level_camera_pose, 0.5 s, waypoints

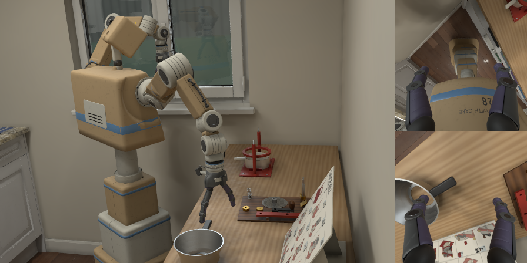R 22 671 1313, 1 100 0, 73 -1 69, 126, tips 0 -74 146, 0 73 147. L -181 360 2060, 0 100 0, 64 0 -76, 126, tips 0 75 146, 0 -74 147. Base. Camera 783, -2 29 96, 100 7 0
R505668578501600500573499569126t500500500i500500500 L455590765500600500564500424126t500500500i500500500 B500500500

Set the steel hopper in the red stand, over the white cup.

R505667579501600500573499569126t500499501i500500499 L455590766500600500564500424126 B496495490
